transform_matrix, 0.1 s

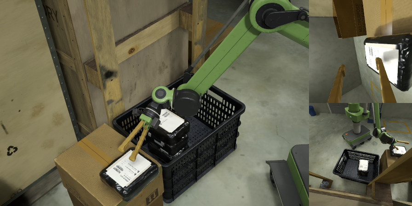R 9 913 579, -72 55 -42, 33 -26 -91, 96. Camera -846 769 1614, 74 2 -68, -2 -100 -6
matrix: 0.608 0.334 -0.720 0.009 0.794 -0.262 0.549 0.913 -0.005 -0.905 -0.425 0.579; gripper: 0.096

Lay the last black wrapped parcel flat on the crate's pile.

matrix: 0.602 0.319 -0.732 0.002 0.799 -0.246 0.549 0.915 -0.005 -0.915 -0.403 0.563
